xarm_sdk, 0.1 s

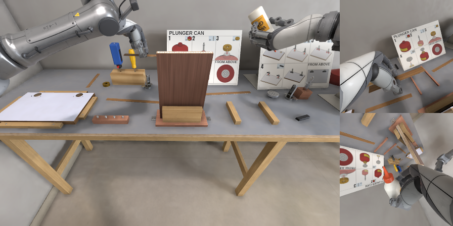R 728 -222 349, 92 35 16, -21 80 -57, 37, tips 14 24 134, 25 76 135, 7 77 135, -11 72 131. L 717 182 247, 7 -36 -93, -100 -9 -4, 4, tips 17 -36 122, 18 -64 124, 7 -48 72, -11 -45 64. Base. Camera 140 11 454, 75 10 -65, 13 -99 0
right.set_servo_cartesian([727.6, -222.1, 349.2, -74.4, 54.0, -56.4])
right.set_gripper_position(300)
right.move_thumb(14.3, 24.1, 133.7)
right.move_index(25.0, 76.4, 135.3)
right.move_middle(6.7, 77.4, 134.7)
right.move_ring(-11.3, 72.1, 131.2)
left.set_servo_cartesian([716.9, 182.0, 246.6, -177.6, -21.3, -86.0])
left.set_gripper_position(33)
left.move_thumb(17.2, -35.8, 122.5)
left.move_index(18.5, -64.4, 124.3)
left.move_middle(6.9, -47.8, 72.0)
left.move_ring(-10.8, -45.4, 64.1)
base.move(0.0, 0.0, 0.0)

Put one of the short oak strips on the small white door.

right.set_servo_cartesian([727.5, -222.1, 349.5, -74.4, 54.0, -56.4])
right.set_gripper_position(179)
right.move_thumb(14.3, 52.1, 125.7)
right.move_index(22.9, 59.0, 131.1)
right.move_middle(6.9, 66.5, 130.9)
right.move_ring(-11.3, 71.9, 131.2)
left.set_servo_cartesian([702.3, 141.2, 279.7, -177.6, -21.8, -85.9])
left.set_gripper_position(0)
left.move_thumb(17.3, -41.3, 120.6)
left.move_index(19.3, -58.8, 121.6)
left.move_ring(-10.8, -45.5, 64.0)
